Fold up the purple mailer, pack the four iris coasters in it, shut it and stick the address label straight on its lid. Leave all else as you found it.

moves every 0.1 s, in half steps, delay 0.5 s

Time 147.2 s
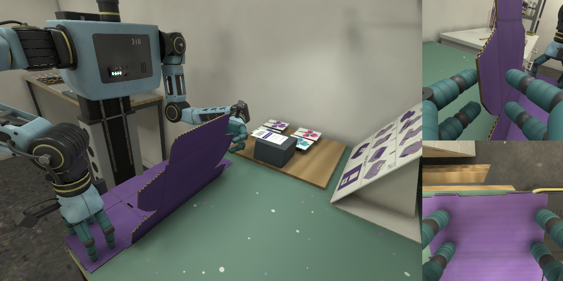C527 R437599328500600500422500562079t518452631i519547631m481546631r481451631e367513331 L513570387473508404405481525024t519520631i519480631m481480631r481520631e463580477

Ri500499500m500504500
Rr500502500
hold
R501500503 L500498506
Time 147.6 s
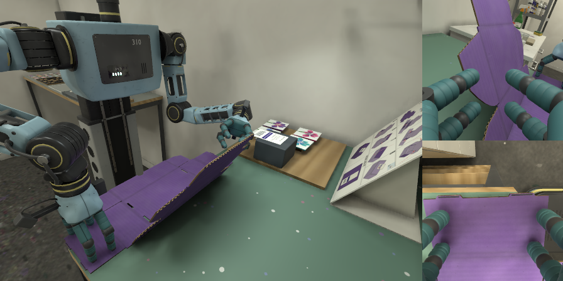C527 R436598327500600500422500562081t518452631i519549631m481544631r481448631e366512331 L516571388476510403405477521024t519520631i519480631m481480631r481520631e464580478

L499498508
L499498508
hold
hold
R499496502t500502501r500503501 L497500507499500497500
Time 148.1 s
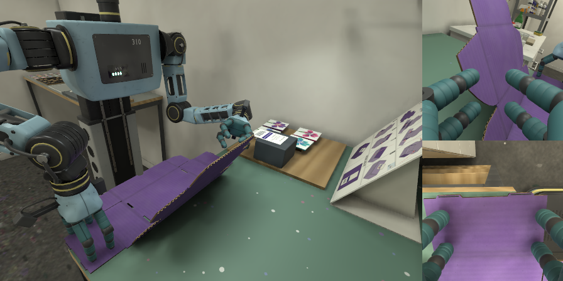C527 R436598327500600500422500563080t518452631i519548631m481548631r481451631e366512331 L516571388476510403405477521024t519520631i519480631m481480631r481520631e464580478

R501478503500502500500t500513501i500489500m500489500r500513501 L489502528498500484500
R504458506502506501500t500513500 L474506550496502466500
R513454516508522501500i500489500m500489500r500512500 L441514552496514445500
R522460526516542502500t500511500i500489500m500489500r500511500 L409524542501530427500
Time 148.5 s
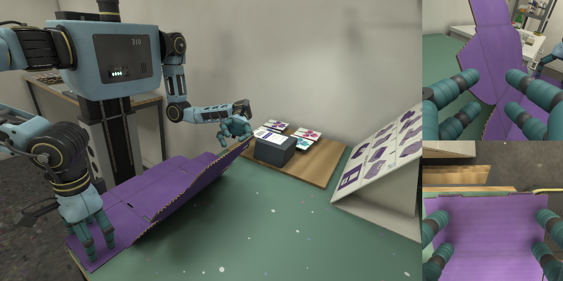C527 R437598327500600500422500563080t518452631i519548631m481548631r481451631e366512331 L516570389476510403405477521024t519520631i519480631m481480631r481520631e464580479

R536474535525564503500t500512500i500488500m500488500r500512500 L386532528505542416500
R545484543531580503500t500512500i500488500m500488500r500512500 L376538520507548410500e477500560
R552490548533588504500t500512500i500488500m500488500r500513500e537498493 L371540518507550410500e477496560
R553490551535592503500t500506500i500489500m500488500r500506500e530500495 L368538519507552410500
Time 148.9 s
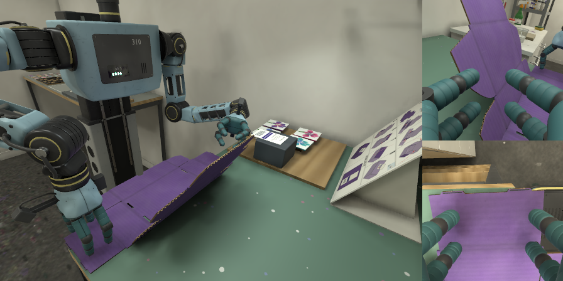C527 R437593328500600501425499566059t518464631i519539631m481539631r481463632e366511331 L512571395476513404403493523024t519520631i519480631m481480631r481520631e460581484

R552492553535592503500t500505500i500494500m500494500r500506500e523502496 L365538520510552409500
R550492554537594504500i500498499m500498499r500503499e516504498 L365538520510550409500
R550492554537594504500t500505499i500494498m500494498r500508498 L365538520510550409500
R551494552535592503500t500501500i500498500m500498500r500502500 L366538518507550410500
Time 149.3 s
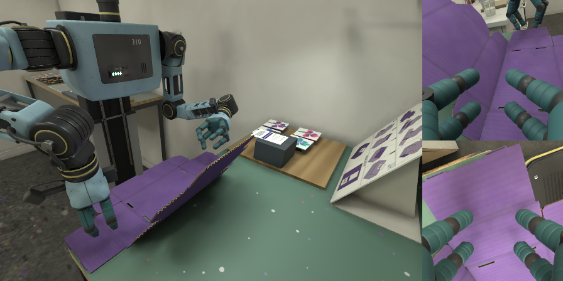C527 R444590335502599516457486589033t518477631i519526632m481527632r481475632e371511330 L493578399465531412419537545024t519520631i519480631m481480631r481520631e455581494

R549498551533584502500i500498500m500498500r500501500 L366540518508550413500
R548504549528572500500t500498500 L374540515509544417500
R545512545522554500500 L396546507505528438500
R540522539513536499500 L424552496503512458500
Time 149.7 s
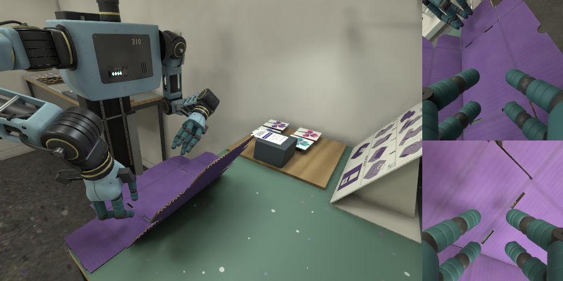C527 R453589343513594532508466594021t518482631i519520631m481520631r481481631e374511329 L471585402465555424462566565024t519520631i519480631m481480631r481520631e452579505

R537530536506520500500e536504497 L454556486502498479500
R534534533 L478554480501490492500
R527534525 L503538475501488498500
R515532517 L521524474500490500500
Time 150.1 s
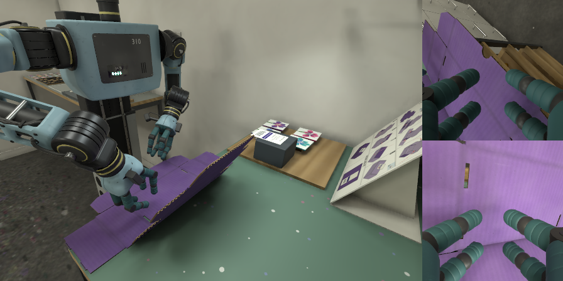C527 R462589351527588539546453575020t518482631i519518631m481518631r481482631e375513329 L451593404478572434511569572024t519520631i519480631m481480631r481520631e451577512

R506528511501500498500 L523512481
R502526505
R499518504 L505500498
Rt500498501r500498501
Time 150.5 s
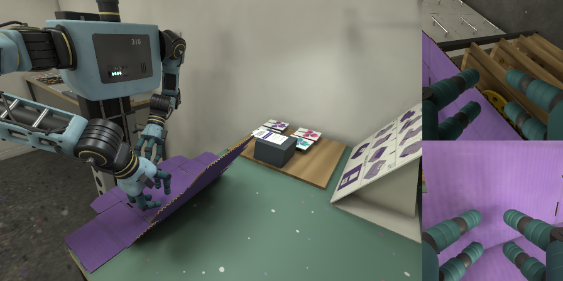C527 R468594356530587539553451569020t518482631i519518631m481518631r481482631e382514329 L445601401487574435515567573024t519520631i519480631m481480631r481520631e447577511

Rt500496502r500496502 Lm500500501
Rr500494502
R502510507t500494503r500493502
Rt500493503r500492503
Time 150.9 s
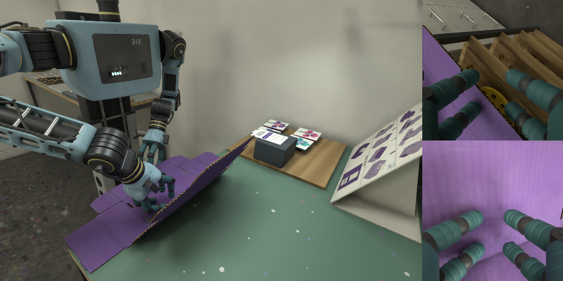C527 R468598357531587539552450569017t519485629i519518631m481518631r481485630e383516329 L448603398488574434514567573024t519520631i519480631m481480631r481520631e447577509

Rt500492503r500491503
Rt500491503r500491503
Rt500490503r500490503
Rt500490504r500489503 L504500501m500500499
Rt500489504
Rr500489503
Rt500489503r500489503 L502500501
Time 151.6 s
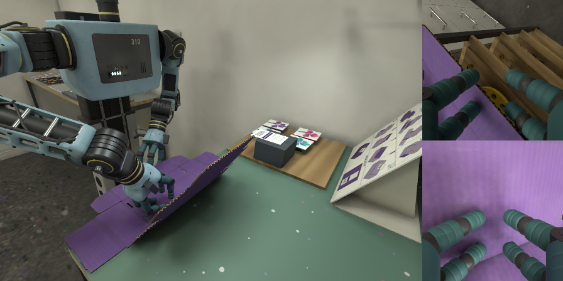C527 R468598357531587539552450569017t519485630i519518631m481518631r481485630e384516329 L448603398488574434514567573024t519520631i519480631m481480631r481520631e447577509

Rt500489503r500488503
Rt500488503
Rr500488503 L503492499
Rt500488503r500487503 L503478497500498500500e490502492
Rt500487503 L506464496500496500500e486502486
L506454496
Rr500487503 L512448492500494500500
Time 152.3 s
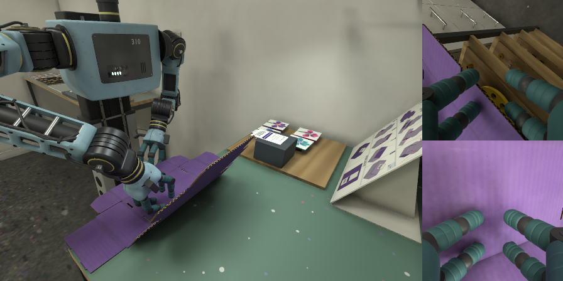C527 R468597357531587539552450569018t519484631i519518631m481518631r481484631e384516329 L448603398488574434514567573024t519520631i519480631m481480631r481520631e448577509

Rt500487504r500487503 L518444488500494500500m500500501r500497500
L524446482
L530448477r500494499
Rt500486503r500487503 L537456471r500493499
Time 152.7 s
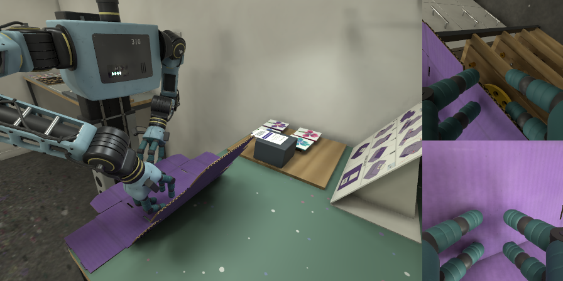C527 R469597357531587539552450569019t519483631i519518631m481518631r481483631e384516329 L449598398489574434512567573024t519520631i519480631m481480631r481522631e446578507

Rr500487503 L543464467500502500500r500492498
L546474464500506500500r500490498
Rr500487503 L549486463500508500500
L548496465501512498500r500489497
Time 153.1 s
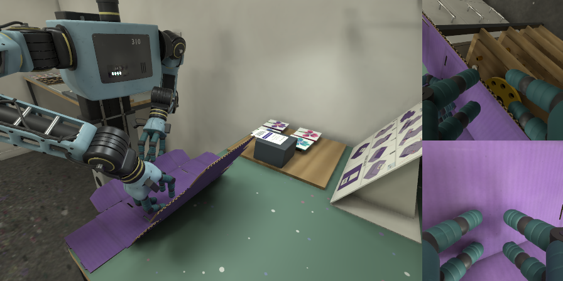C527 R469597357531587539552450569019t519483631i519518631m481518631r481482631e384516329 L452590395491574434510567573024t519520631i519480631m481480631r481525632e446579501

L547506467500514500500r500488497
Rt500486503 L544512470498516499500r500489497e532500467
L538518474498516499500r500491497
L529518481
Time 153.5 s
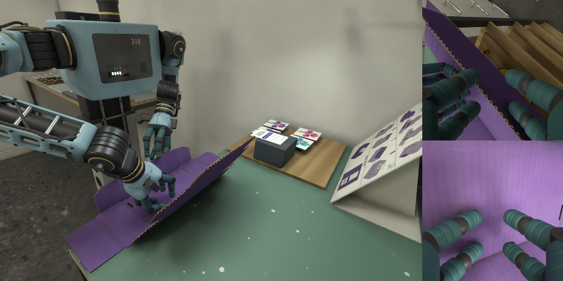C527 R469597357531587539552450569019t519483631i519518631m481518631r481482631e384516329 L459585390489574434512567573024t519520631i519480631m481480631r481524632e450580492

L517512489501508498500
L502502501501506498500r500500501
Rt500485502 L486488514501508498500r500502501
L468482526500510500500r500504502
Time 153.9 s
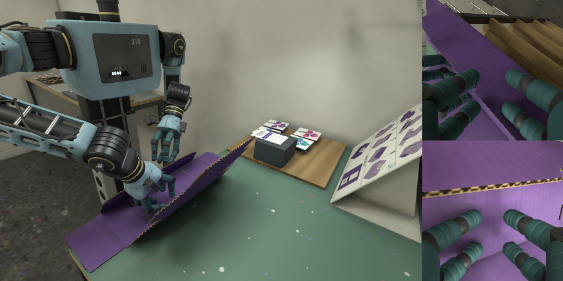C527 R469597357531587539552450569019t519483631i519518631m481518631r481482631e384516329 L466586385484574435517567572024t519520631i519480631m481480631r481515630e456581486

Rr500486502 L453482537500514500500r500505502
L446488545500516500500r500507502
L444496549502518501500r500507502
L450502558502520501500r500506501
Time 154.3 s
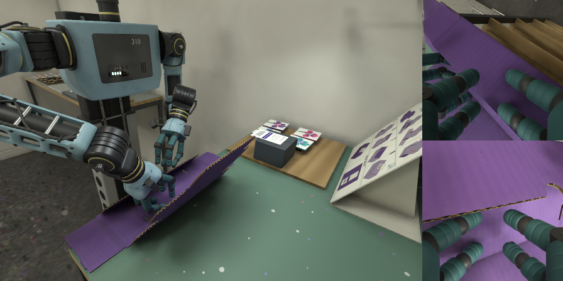C527 R469597357531587539553450569019t519483631i519518631m481518631r481482631e384516329 L466586385481574436521567571024t519520631i519480631m481480631r481513629e458581485

Rr500487503 L460506568502522501500r500505501e492496565
Rt500497501i500496499m500496499r500499501 L492518587499526502500r500501500e502490589
Rt500503499i500492497m500492497r500506498 L541534609496528505500e519478615
Rt500504499r500507498 L575546615493530506500e535468623
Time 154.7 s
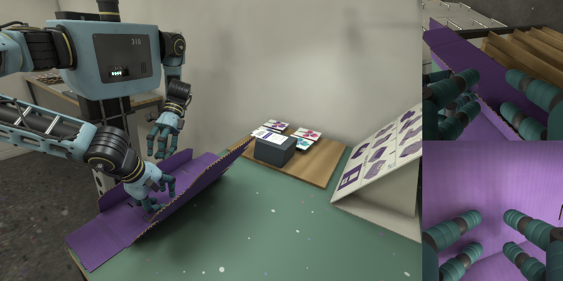C527 R469597357531587539553450569020t519482631i519518631m481518631r481482631e384516329 L458584392477574437527567569024t519520631i519480631m481480631r481518631e456581490

Ri500495498m500495498r500504499 L590552610493530506500r500499500e541464609
Rt500498502i500500501m500500501r500500501 L575544587494526504500
Rt500496502i500503501m500503501r500497501 L547528555
Ri500504502m500504502r500496502
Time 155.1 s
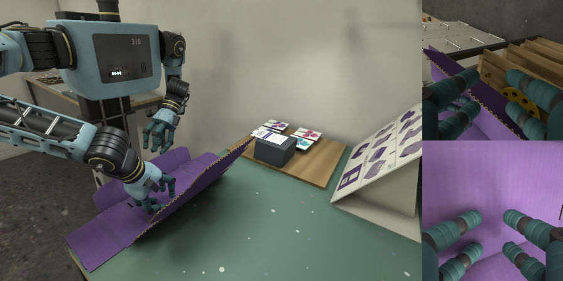C527 R469598357531587539553450569014t519485630i519515630m481515630r481485630e384516329 L456586405468574441535568565024t519520631i519480631m481480631r481521631e457579504

Rt500495502r500495502
Ri500503501m500503501
Rt500494502r500495502
hold
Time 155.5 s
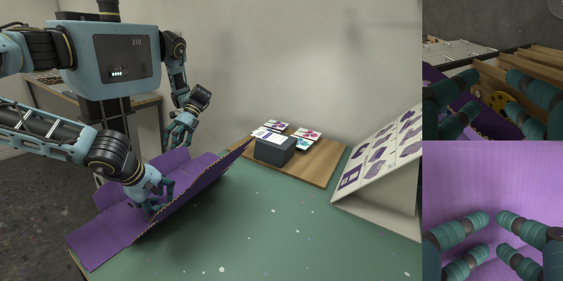C527 R469598357531587539553450569007t519489628i519512629m481512629r481489628e384517329 L468593420457570443542571556024t519520631i519480631m481480631r481520631e462574518

Ri500502500m500502500r500494502
hold
L497502501
hold
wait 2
